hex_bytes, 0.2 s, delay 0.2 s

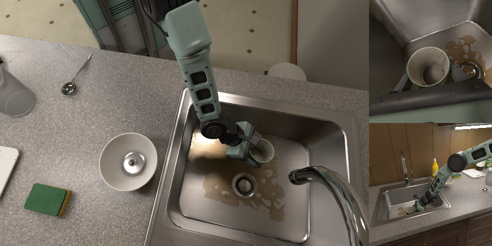R 228 678 154, 74 63 -26, -34 1 -94, 78. Camera 753, -3 93 36, 100 3 0

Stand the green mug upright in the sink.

7E580781A8047F07F80E0
